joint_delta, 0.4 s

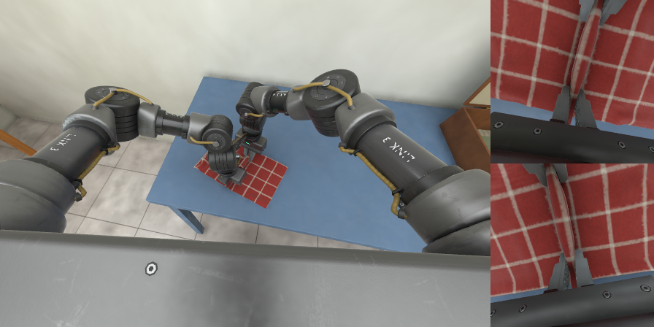R joints 78 -12 -124 49 -57 18 5, 539 11 15, -11 5 -99, 46 89 0, 11. L joints 70 12 -106 100 -67 -31 147, 438 65 15, 16 -8 -98, -46 -89 0, 11. Torso joints 777. Base. Head 3 60. Camera 116 3 696, 50 3 -87, 5 -100 0

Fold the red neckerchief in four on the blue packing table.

R513506510519491497506495 L510500506516483505519495 B500500500
